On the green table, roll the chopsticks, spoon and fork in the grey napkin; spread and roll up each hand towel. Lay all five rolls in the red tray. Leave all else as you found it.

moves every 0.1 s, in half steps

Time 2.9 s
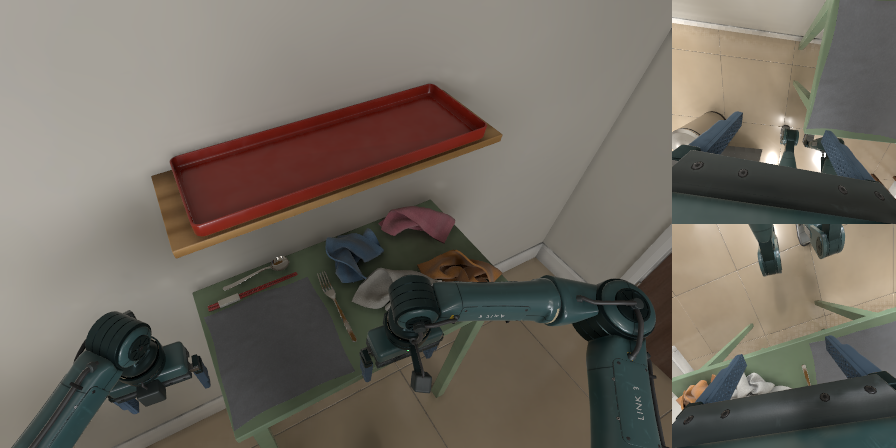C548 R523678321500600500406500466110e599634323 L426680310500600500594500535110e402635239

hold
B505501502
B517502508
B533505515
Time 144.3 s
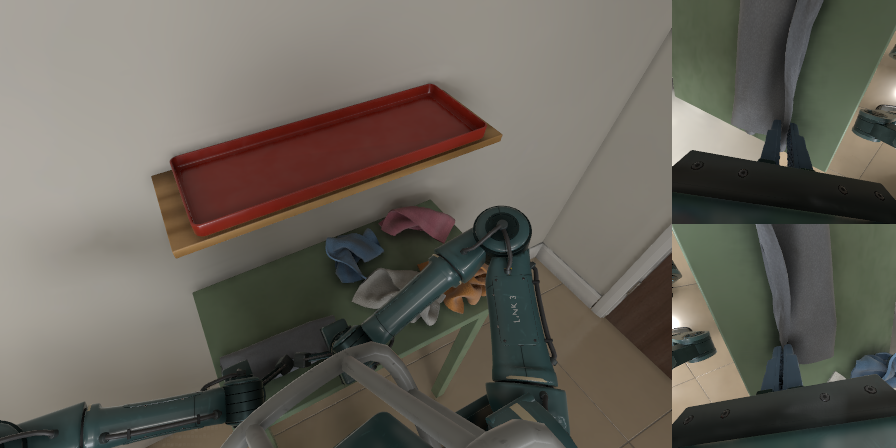C548 R495707340483592536460460583002e565628354 L452707320482592536540540418014e395634273

R501504498481500492500 L499504497480500491500
R501506498478500490500 L498504499478500490500
R502506497476500489500 L500504500476500489500
R502506497475500487500 L498504499476500486500
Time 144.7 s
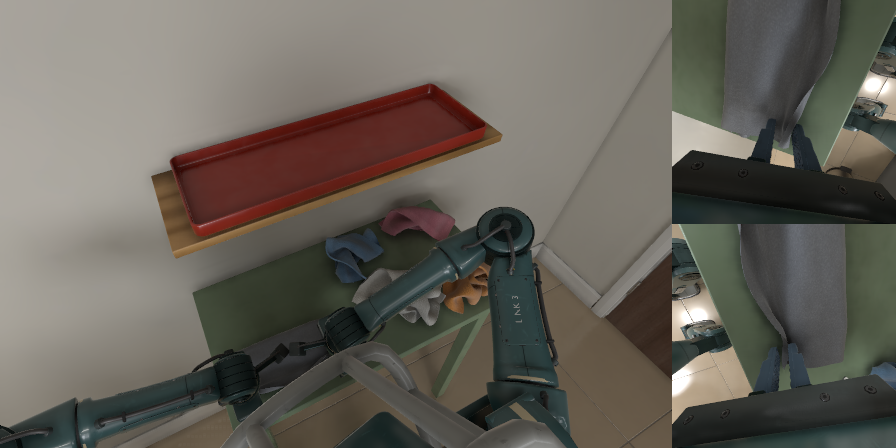C548 R495708340489597523458475587014e567629355 L452708320489597523543526413024e394635273

R504506498475500487500 L498502499475500487500
R503506499475500487500 L497504498475500487500e502504504
R504504498476500489500 L498504499476500489500
R506504495484500491500 L500502493484500491500
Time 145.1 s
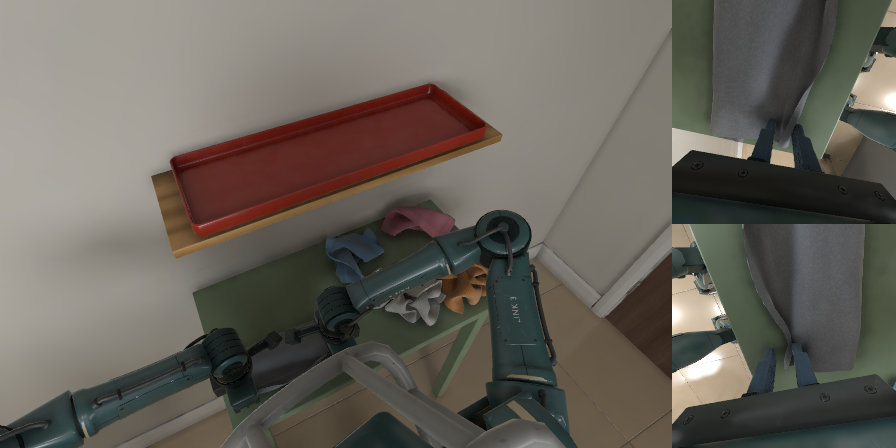C548 R496709339499600502456498590024e567631355 L451709320499600502544502410024e394636273

R508504491493500495500e498498499 L503502485492500497500
R510504490497500498500 L505502482497500498500
R510502490496500499500 L506502480497500498500
R509502487 L508502481
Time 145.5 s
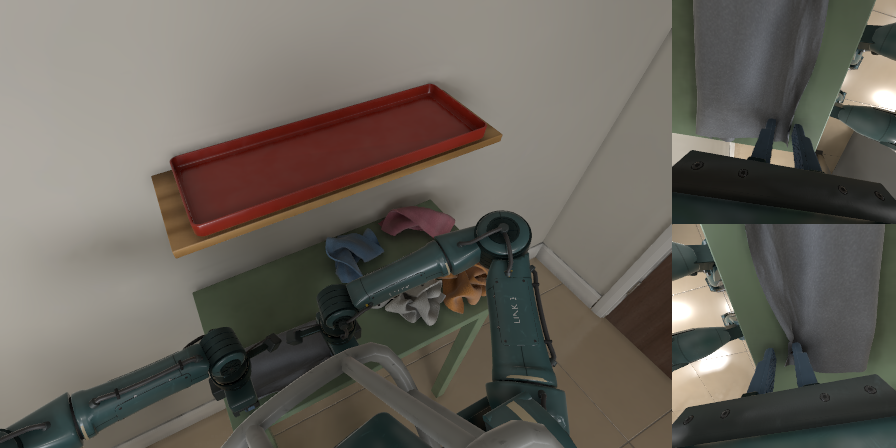C548 R497710337501600498456502590024e567632355 L452709317501600498544497410024e394637272

R509502484498500499500 L508500481497500501500
R507500483 L509500480
R509500484 L509500480
R509500484 L511500481
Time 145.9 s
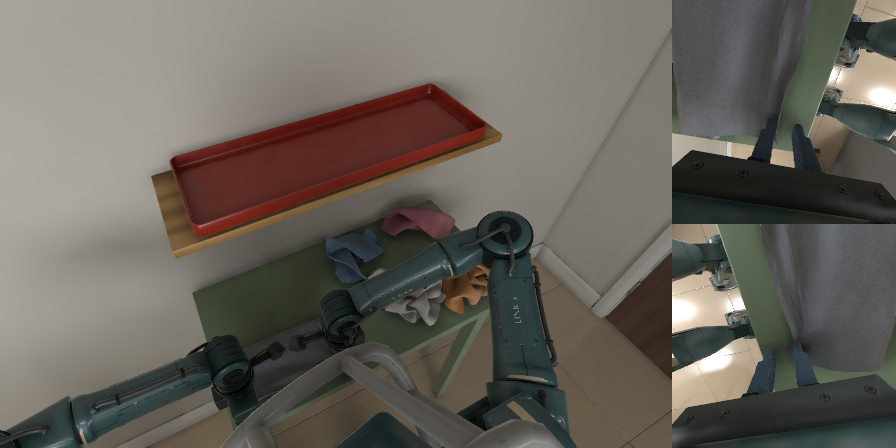C548 R499710334502600496456504590024e568632355 L454709312501600496544496410024e393637272

R509500484498500499500 L511500481498500499500
R507500483 L511500481
R506496485498500499536 L508498481498500499536
R502478489502500501500 L507480490503500499500e502484497
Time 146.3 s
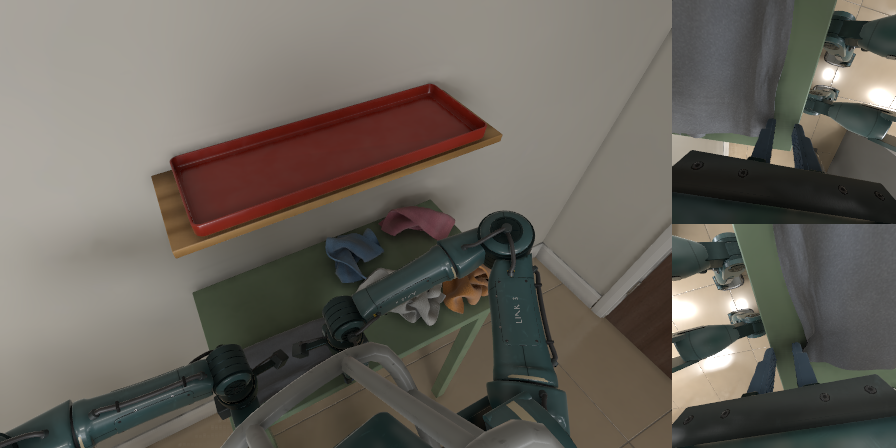C548 R501710330502600496456505590024e568631355 L456709308502600496544495410024e393637271

R498458496505500503500 L506462502506500502500e505470496
R494448498507500505500 L505452506505500503500
R491450503505500503540 L504454512505500503540
R472464520501502506536 L493466539507502497500
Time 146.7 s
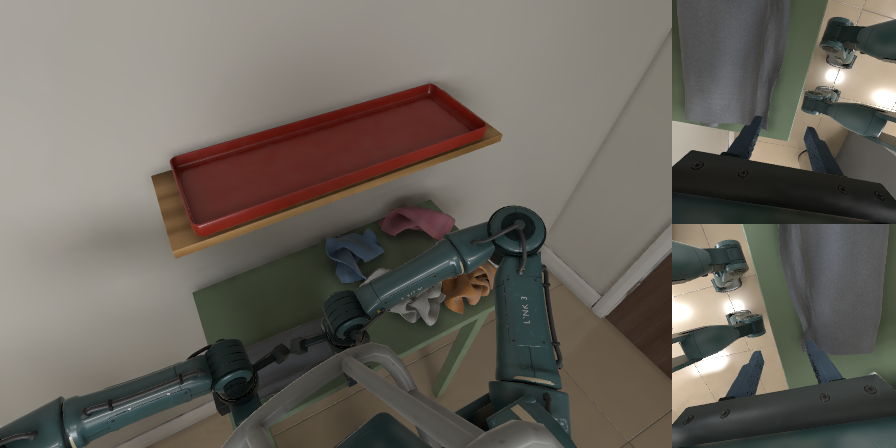C548 R500700329500600500456500590063e570626353 L457700309500600500544500410063e394631271

R450480538496506509500e484498501 L483482561507504490500
R438488548492506512500e481504504 L476490573506506487500
R437490546494506513500 L475492575506506487500
R438490548494506513500 L477490576506506487500
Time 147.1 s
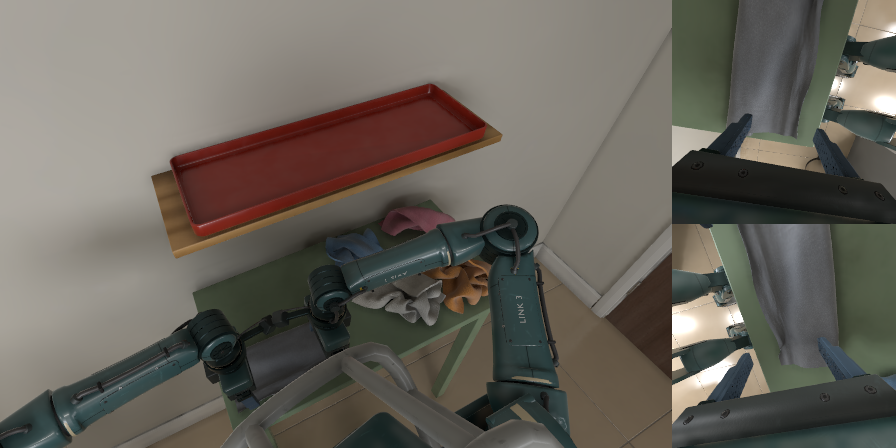C548 R488696338492600496460501592090e566627354 L453697323508600504540500408085e393634271

R442490545494506513500 L479490570508506488500
R465494530 L485494543
R489496509 L495498514
hold
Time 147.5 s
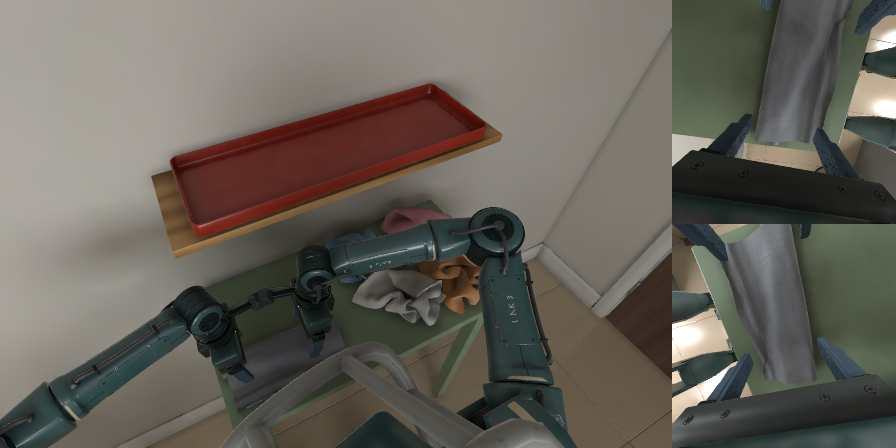C548 R480695345486599493462501593090e562629355 L450695333514599507538501407085e394636272

hold
R494512505497504505494 L496512509503504495494
R486524510494506508500 L491524516506506492500
R484532513493506510495 L489530519507506490494e491518492
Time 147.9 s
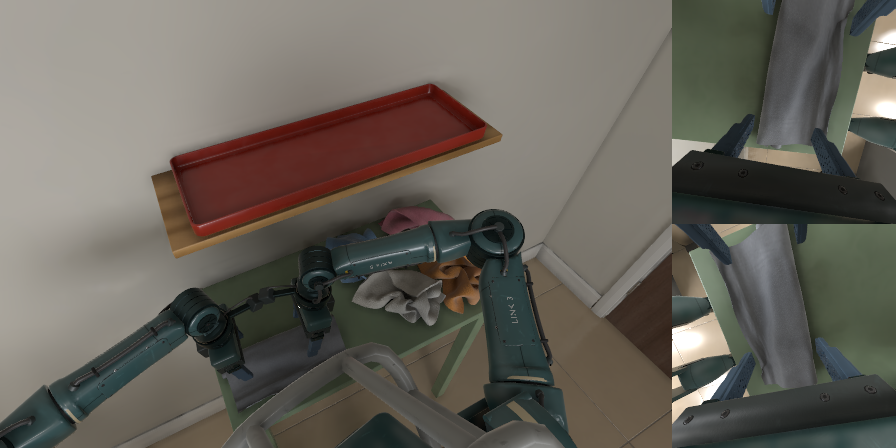C548 R478697346483598491464502593084e563631355 L450698335517598508536502407079e393638271

R485530511496506509500 L490530518506506492500
R490528508498504506500 L497526512503504495500
R492526502 L503524507
R494526498 L505524503
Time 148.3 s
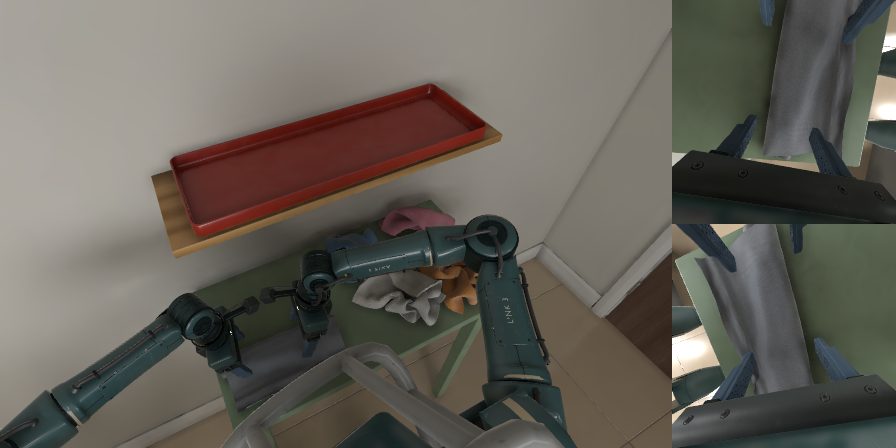C548 R476703347478597490467503594082e562635356 L449703337521597511533503406073e392642271

R494528498 L505524503
R494528498 L505524503
R494526498 L505522503
L503514502
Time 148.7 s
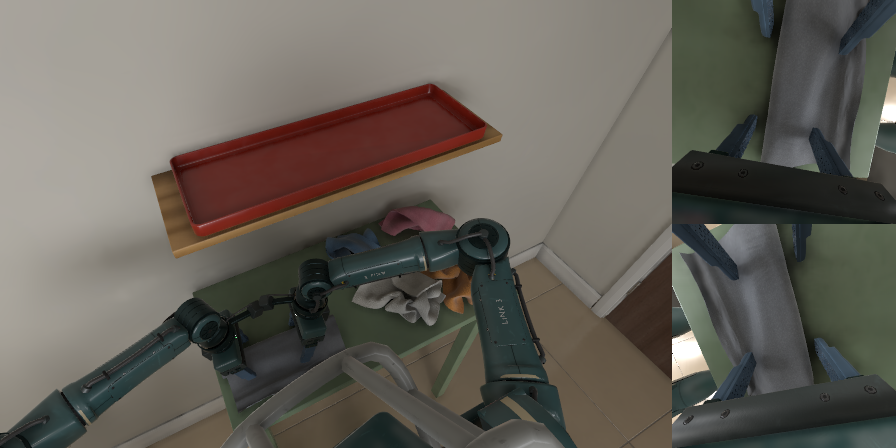C548 R475709347478597490467502594082e560638357 L450709338521597511533503406073e393644273

R500504500 L502504501
R500500500
R500500500500500500494 L500500500500500500494
hold
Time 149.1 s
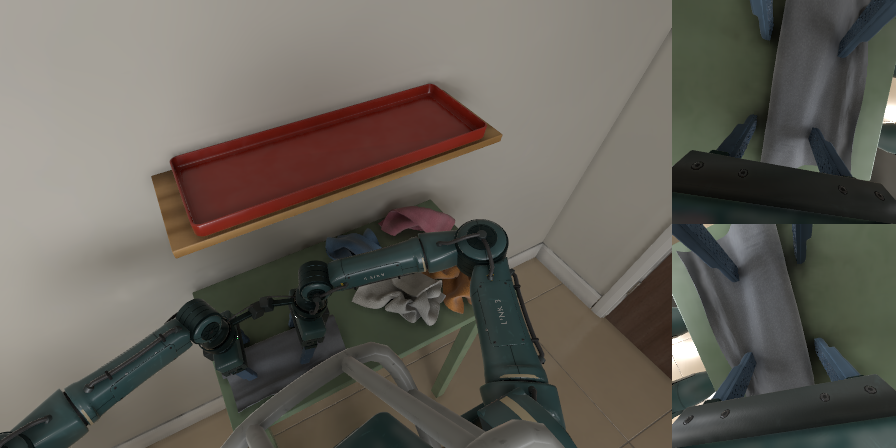C548 R475710347478597490467502594082e560639357 L450709338521597510533503406068e393644273

R500500500500500500494 L499500502500500500494
R500500500500500500494 L499500502500500500494
hold
hold
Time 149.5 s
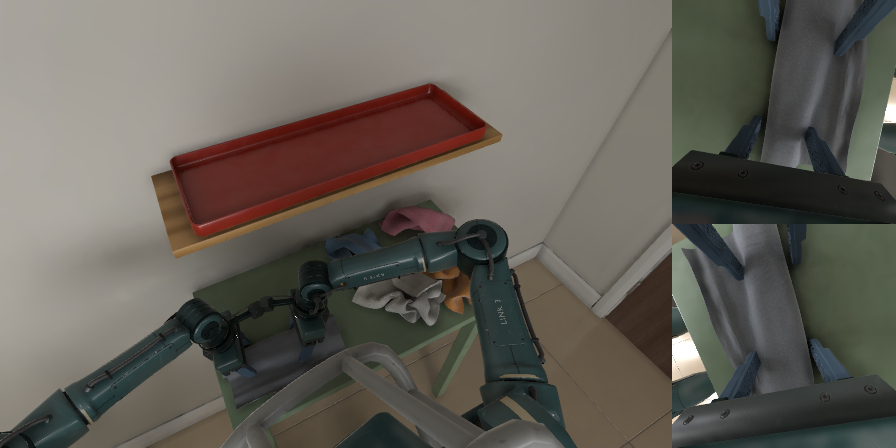C548 R475710347478597490467502594070e560639357 L450709339521597510533503406061e393645273

R500500500500500500494 L500500500501500498494
hold
R499500502500500500494 L500500500500500500495
hold
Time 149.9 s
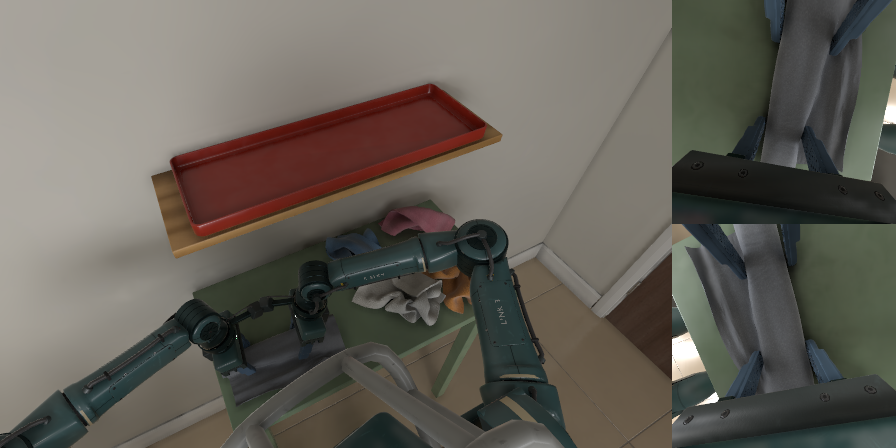C548 R474710347478597490467502594058e560639357 L450709339522597511533503406050e393645273

L499500502
hold
hold
R500500500500500500494 L500500500500500500494
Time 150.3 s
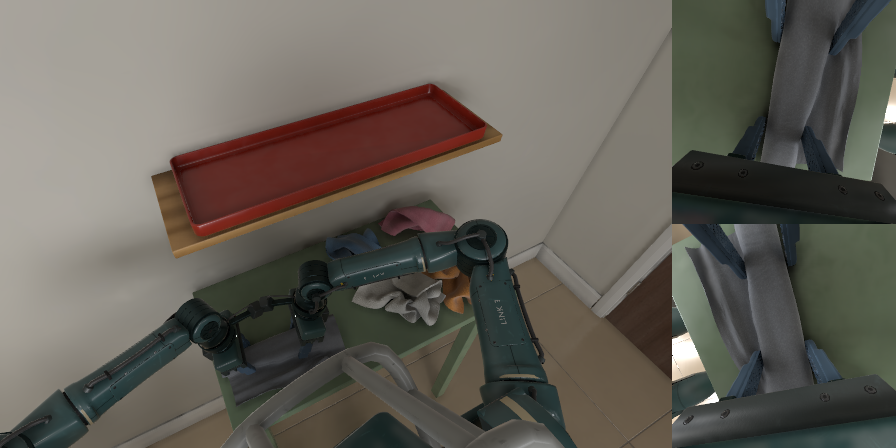C548 R474710347478597490467502594058e560639357 L450709339522597511533503406050e393645273

hold
R500500500500500500494 L500500500500500500494
hold
hold
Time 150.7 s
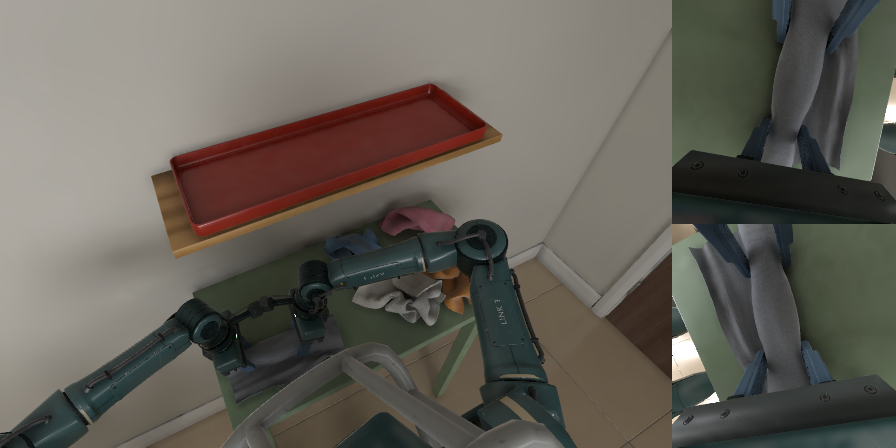C548 R474710347478597490467502594046e560639357 L450709339522597511533503406038e393645273

hold
R500500500500500500494 L500500500500500500494
L499500502
R499500502500500500494 L499500502500500500495
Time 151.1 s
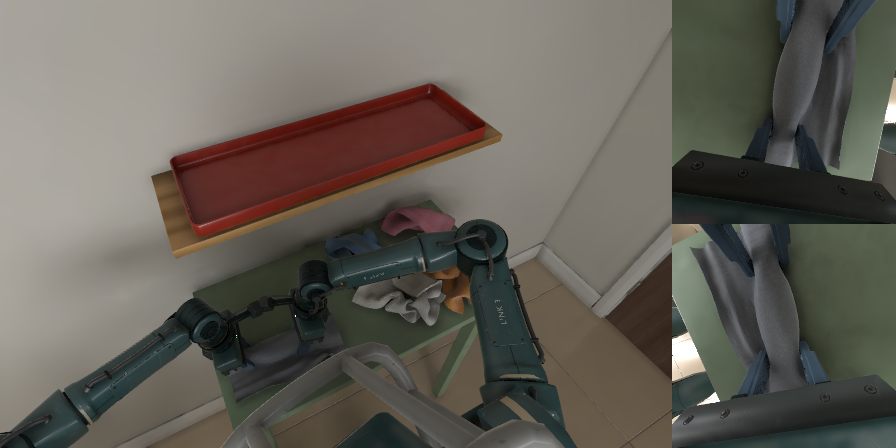C548 R474710347478597490467502594040e560639357 L450709339522597511533503406032e393645273

hold
R500500500
hold
hold
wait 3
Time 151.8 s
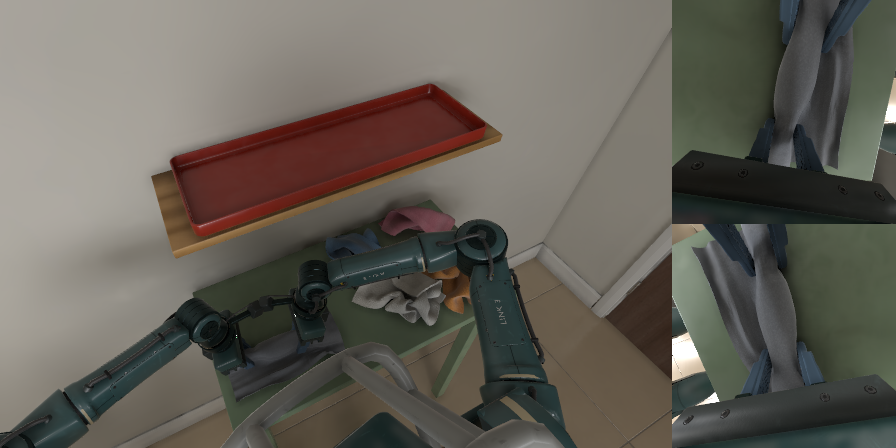C548 R474710347478597490467502594034e560639357 L450709339522597511533503406028e393645273

R502492501 L500494500
R503486502 L498490499
R503484502 L497486498
R503486502 L497488498
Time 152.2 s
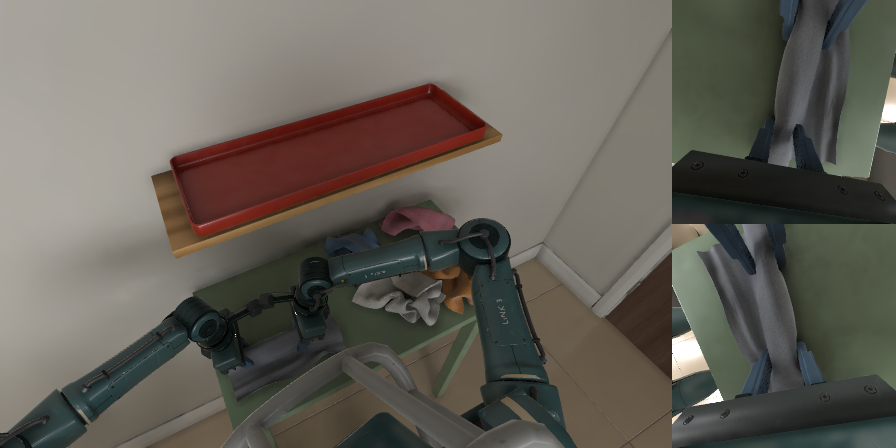C548 R475708347478597490467502594034e561638357 L449708339522597511533503406027e393644273

R502490501
L500498500
hold
R501500498500500500493 L500500500500500500493
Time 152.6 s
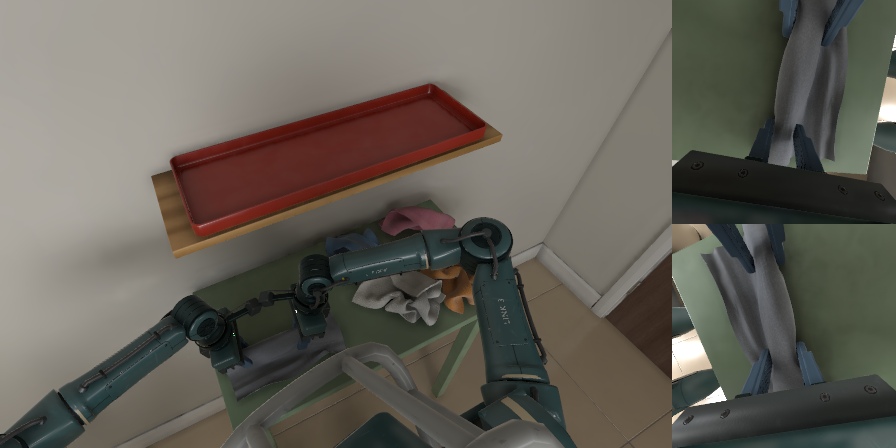C548 R475706348478597490467502594034e561637357 L449706339522597511533503406027e393644272

hold
R500500500
R500502500500500500493 L500500500500500500493
hold
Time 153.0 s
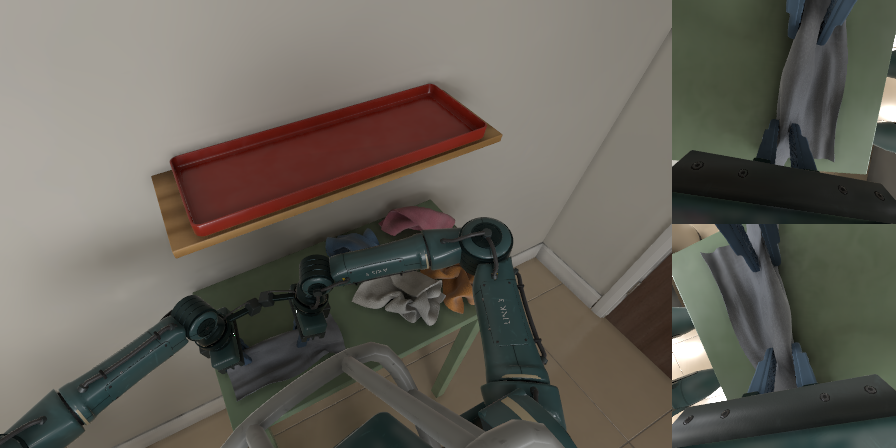C548 R475706348478597490467502594023e561637357 L449706339522597511533503406016e393644272

R500500500500500500493 L500500500500500500495
hold
R500500500500500500494 L500502500500500500497
hold
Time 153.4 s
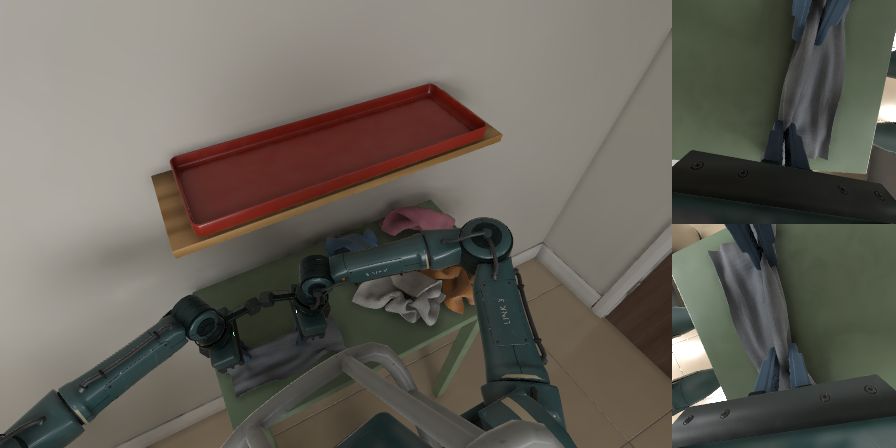C548 R475706347478597490467502594014e561637357 L449706339522597511533503406005e393643272

R499500502500500500495
hold
L501504498500500500497
R500500500
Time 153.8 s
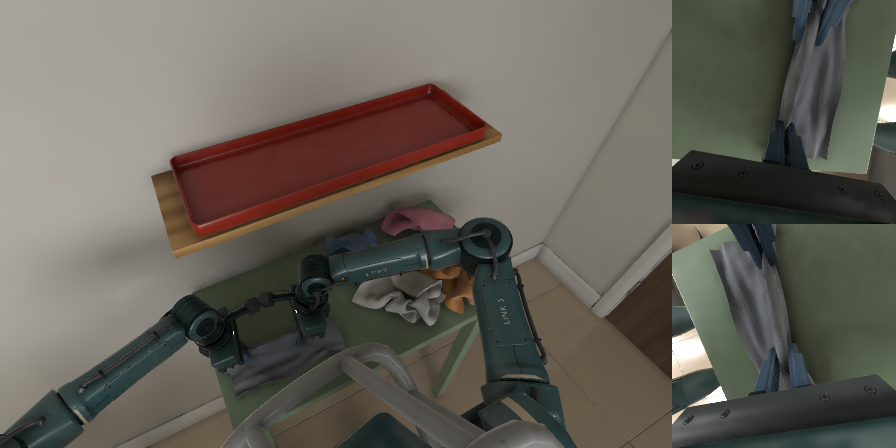C548 R475706348478597490466503594014e561637357 L449706339522597512533504406003e393643272

hold
hold
hold
R499496502 L501502498
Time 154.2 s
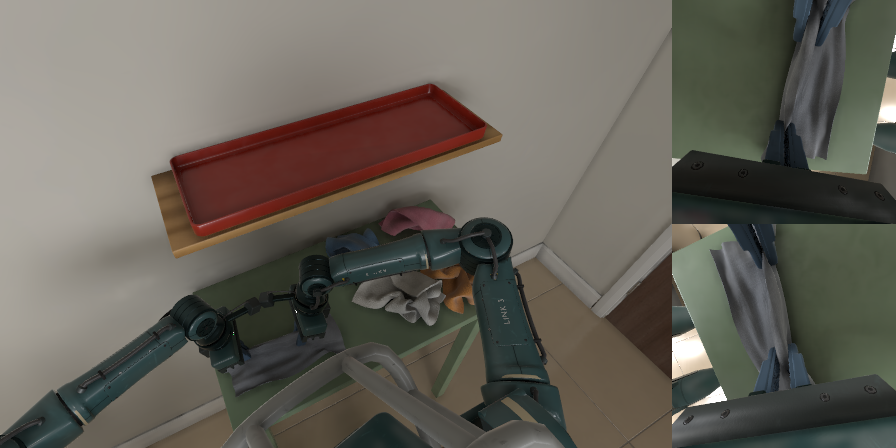C548 R475706347478597490466503594014e561637357 L449706339522597512533504406003e393643272

R499492502 L501498498
R499488502 L501494498
R499488502e504486498 L501490498
R500488500 L500490500
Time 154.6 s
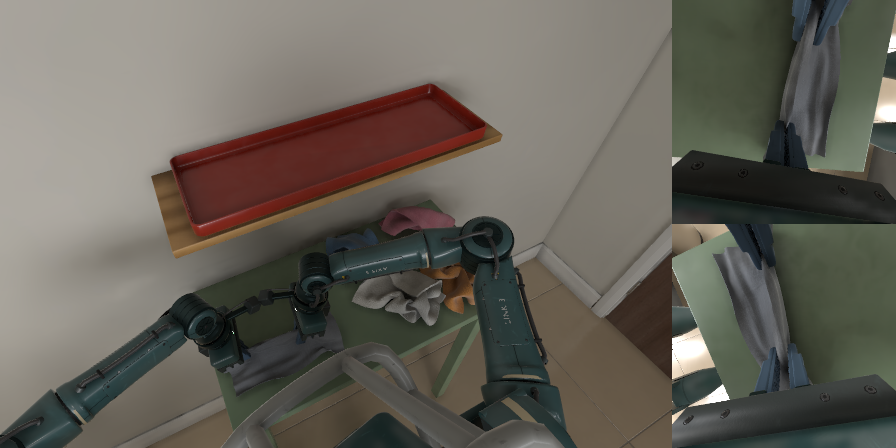C548 R475704348478597490467502594011e562636356 L449704339522597511533503406003e393643272

R500488500500500500496 L499492502
R500490500498500499497 L500490500
R500490500 L500488500
R501494498500500500497
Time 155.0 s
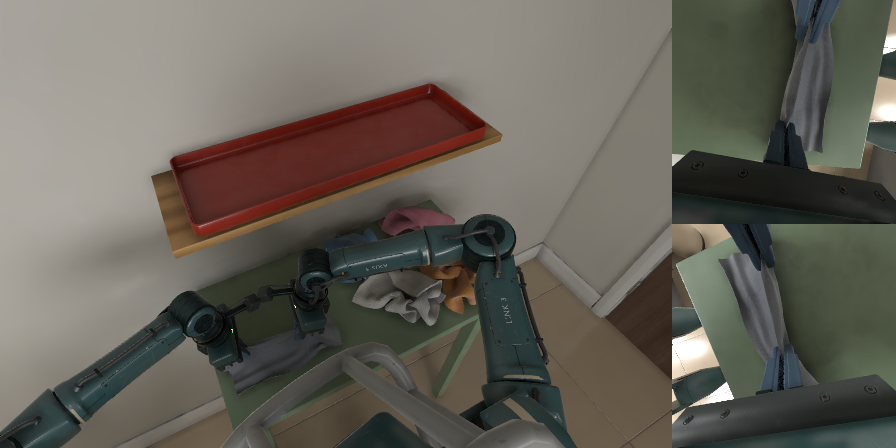C548 R475702348478597489467503594004e562635356 L449702339522597511533503406003e393642272

R500498500
hold
R500500500
hold
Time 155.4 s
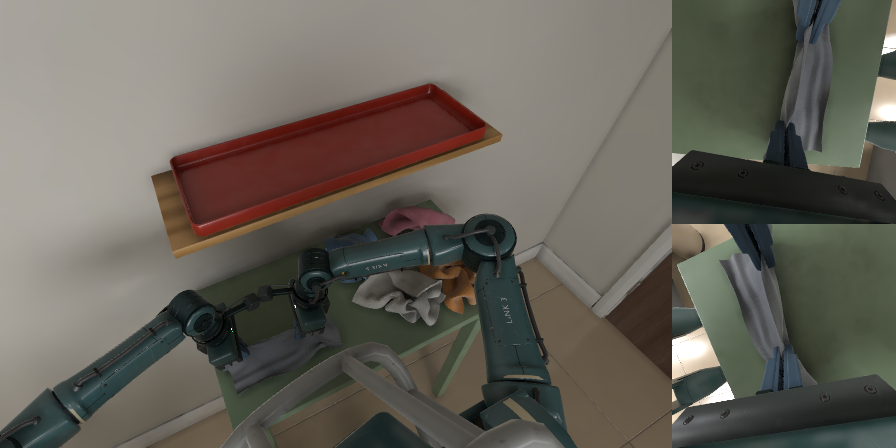C548 R475702348478597489467503594003e562634356 L449702339522597511533503406003e393642272

hold
R499492502503498502500 L500492500502498501500
R499486504508496503500 L500484500506496502500
R498482506509496504500 L499480502509496504500e497482491
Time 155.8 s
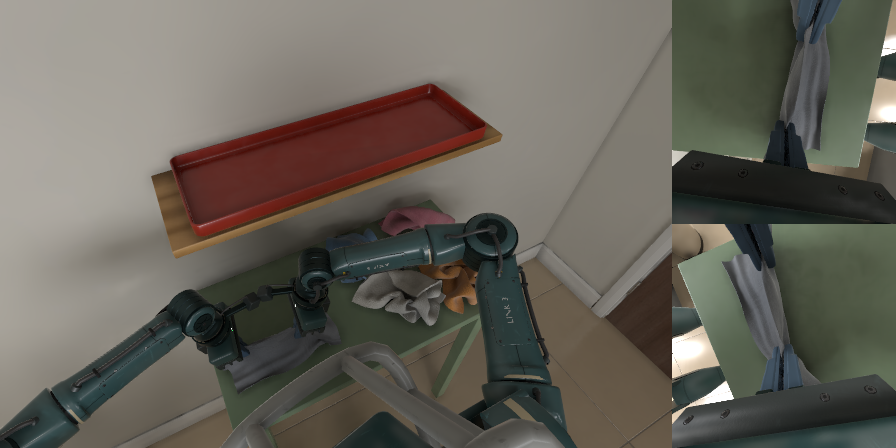C548 R475701348478597491466501594003e562634356 L449701339521597512534504406003e392641271

R497482505509496504500 L499482502509496504500e497482491
R497482505509496504500 L499482502509494504500
R497482505508496503500 L499482502509494504500
R498482503508494503500 L499482502508496503500
